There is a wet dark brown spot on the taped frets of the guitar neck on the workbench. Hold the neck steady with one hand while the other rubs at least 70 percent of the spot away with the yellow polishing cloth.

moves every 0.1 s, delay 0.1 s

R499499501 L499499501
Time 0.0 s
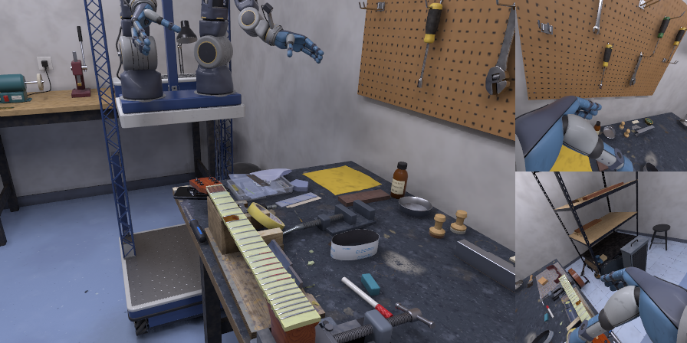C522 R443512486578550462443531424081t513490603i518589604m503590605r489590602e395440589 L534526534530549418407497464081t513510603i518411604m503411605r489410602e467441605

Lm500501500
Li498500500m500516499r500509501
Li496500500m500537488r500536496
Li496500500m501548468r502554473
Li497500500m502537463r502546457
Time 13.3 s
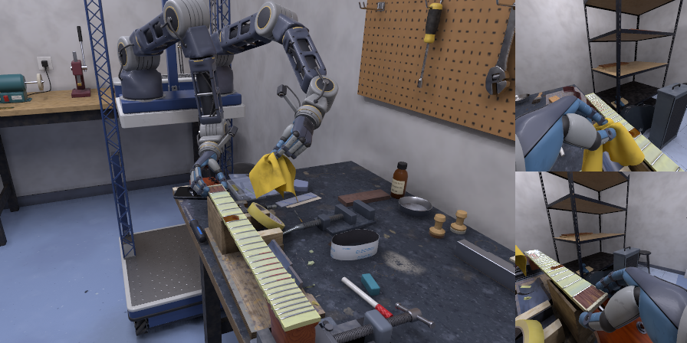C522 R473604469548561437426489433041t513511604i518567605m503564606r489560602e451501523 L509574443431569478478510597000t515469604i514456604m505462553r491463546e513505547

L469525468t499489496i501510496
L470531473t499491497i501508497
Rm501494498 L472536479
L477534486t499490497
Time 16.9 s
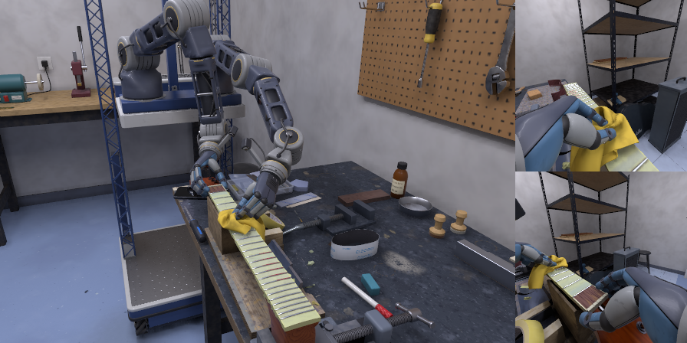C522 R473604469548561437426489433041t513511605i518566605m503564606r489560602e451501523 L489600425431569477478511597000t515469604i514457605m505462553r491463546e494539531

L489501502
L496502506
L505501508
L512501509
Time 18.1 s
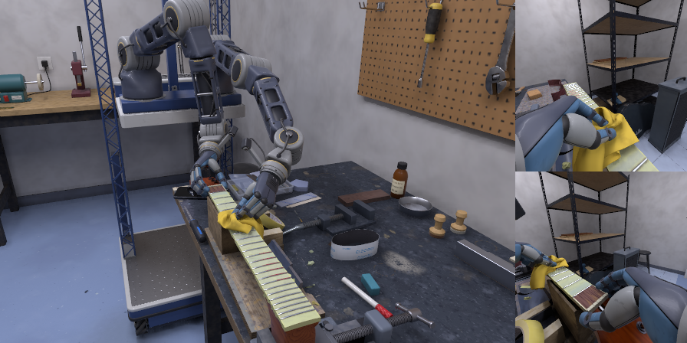C522 R473604469548561437426489433041t513511605i518566605m503564605r489560602e451501523 L490600425431569477478511597000t515469605i514457605m505462553r491463546e495539532

L488502502
L496502506
L505501508
L512502509
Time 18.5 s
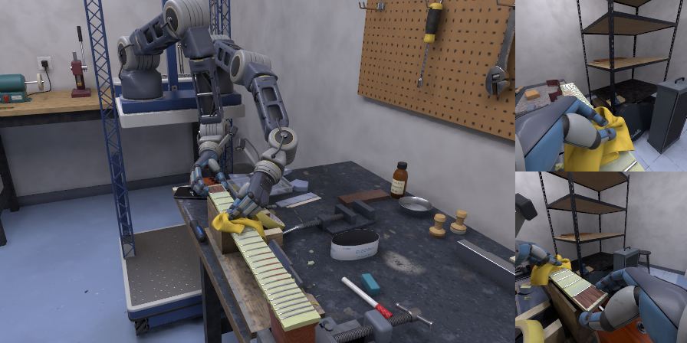C522 R473604469548561437426489433041t513511605i518566605m504564605r489560602e451501523 L487600426431569477478511597000t515469605i514457605m505462553r491463546e494537531

L516502508
L514502505
Rt497509499r501498499 L509502503
L504502502
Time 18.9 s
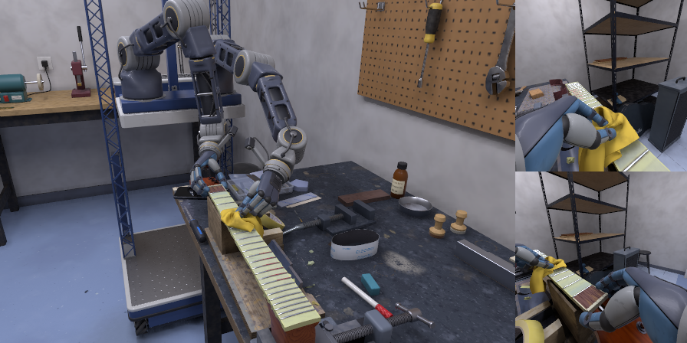C522 R473604469548561437426489433041t513511605i518566605m504564605r489560602e451501523 L493600428431569477478511597000t515469605i514457605m505462553r491463546e497537532

hold
hold
hold
Rr500499500
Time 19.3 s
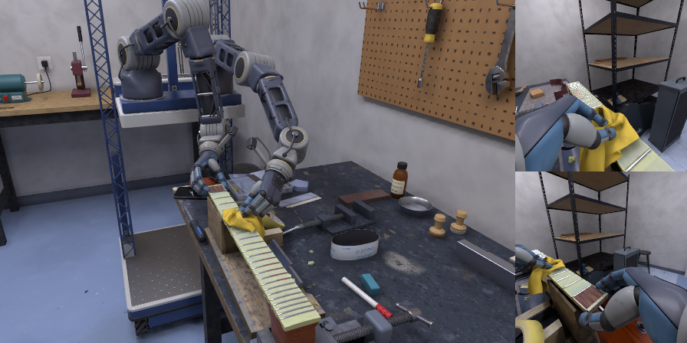C522 R473604469548561437426489433041t513511605i518566605m503564605r490560602e451501523 L493600428431569477478511597000t515469605i514457605m505462553r491463546e497537532

hold
hold
L501488502
L503475503
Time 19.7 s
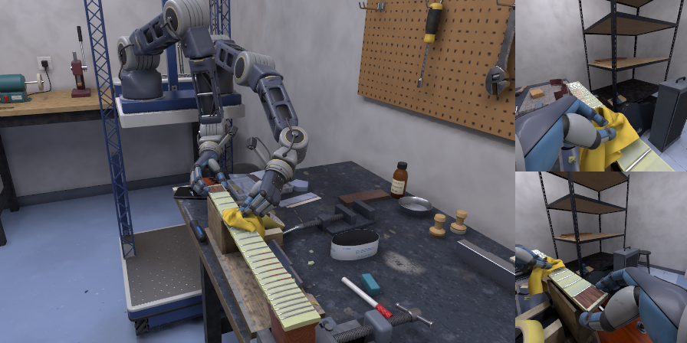C522 R473604469548561437426489433041t513511605i518566605m503564605r490560602e451501523 L493600428431569477478510597000t515469605i514457605m505462553r491463546e497537532

L506460506t500480492i503517492
L509453512t499486495i502511495
L513452520500498500500t499489496i501509496
L517459528500496500500e519446523
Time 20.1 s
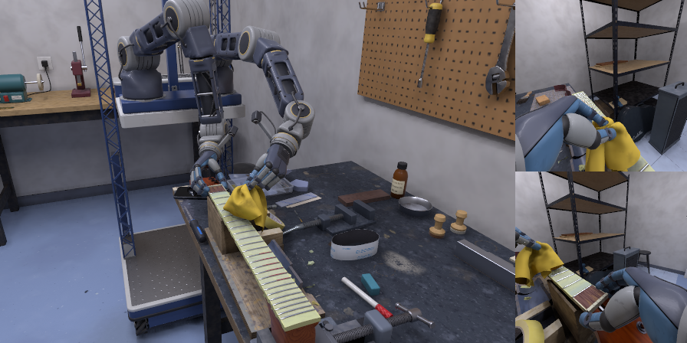C522 R473604469548561437426489433041t513511605i518566605m503564605r490560602e451501523 L497583431431569476477511597000t514469605i514457605m505462553r491463546e500520534

L522468535500493500500
L526479541500491500500
L527489545500491501500
L527496547500491501500
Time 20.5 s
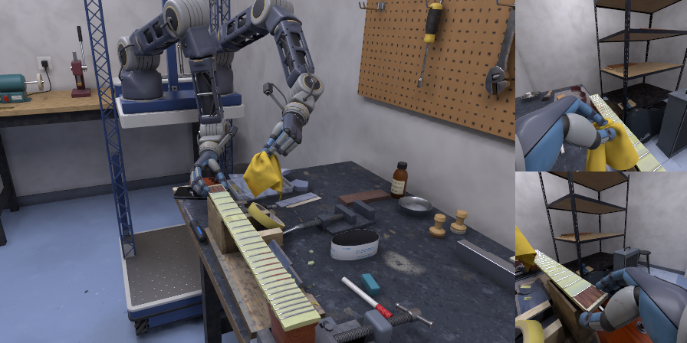C522 R473604469548561437426489433041t513511605i518566605m503564605r490560602e451501523 L507571447435569468466511593000t514469604i514457605m505462553r491463546e509498547

L527500547500491501500
L527502546501491500500e522485534
L527503546501491500500e519487533
L527504547500490501500e514487530
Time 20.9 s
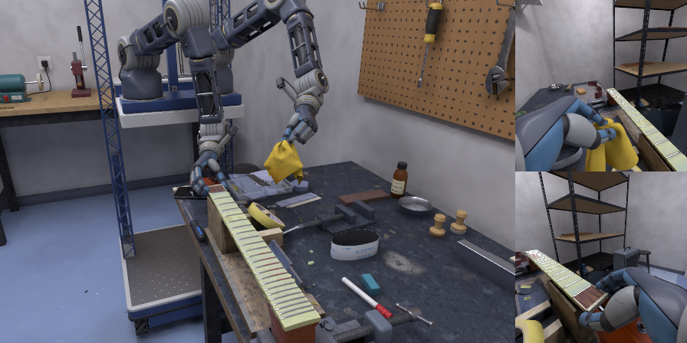C522 R473603469548561437426489433041t513511605i518566605m503564605r490560602e451501523 L520572467440569459453510588000t514469604i514457605m505462553r491463546e520488563

L526503546500490501500
L527503546500490500500
L527503546500491500500
L527503546500491501500
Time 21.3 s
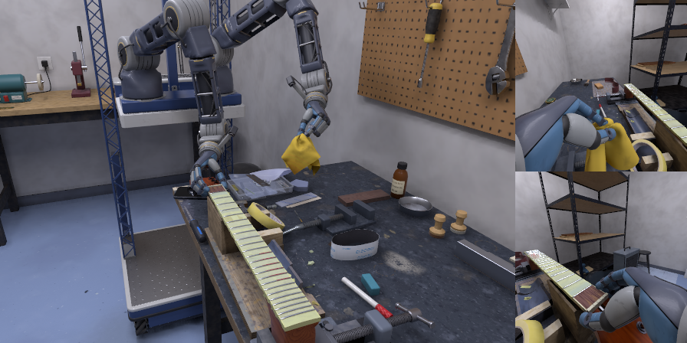C522 R473604469548561437426489433041t513511605i518566605m503564605r490560602e451501523 L532574487446568450439510579000t514469604i514456605m505462553r491463546e524482576

Rt499510499 L527503546500490501500
L527503546500490500500
L527503546500490500500
L527504546500490501500
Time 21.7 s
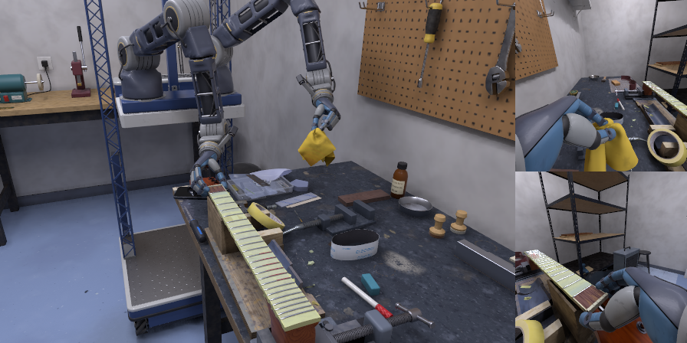C522 R473604469548561437426489433041t513511605i518566605m503564605r490560602e451501523 L544575507454568443428509569000t514469604i514456605m505462553r491463546e527479587

L527504546500491500500
L527505546500491500500
L526509545500490501500
L525514543500490501500
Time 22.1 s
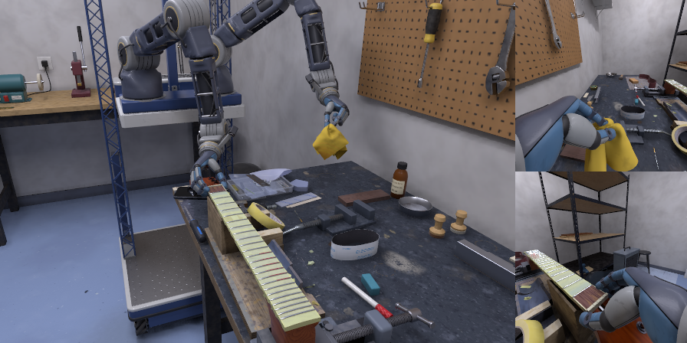C522 R473604469548561437426489433041t513511605i518566605m503564605r490560602e451501523 L557578527462567436419509558000t514469604i514456605m505462553r491463546e530478598

L524522540500490500500
L522529537500490500500
L518536532500490500500
L515541527500490500500
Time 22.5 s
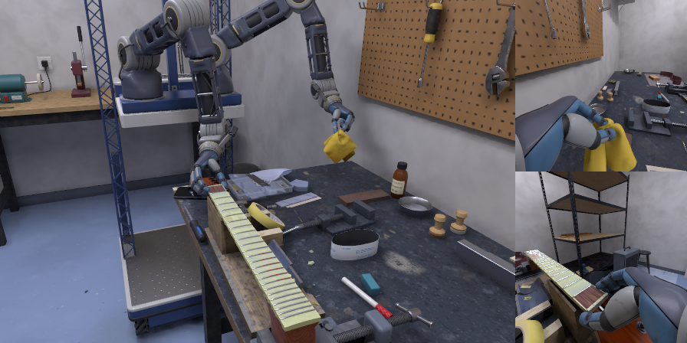C522 R473604469548561437426489433041t513511605i518566605m503564605r490560602e451501523 L567589544472567431411508544000t514469604i514456605m505462553r491463546e535484606

L511546521500491500500
L508549516501492501500
L506550512
L506548510t500487495i502512495
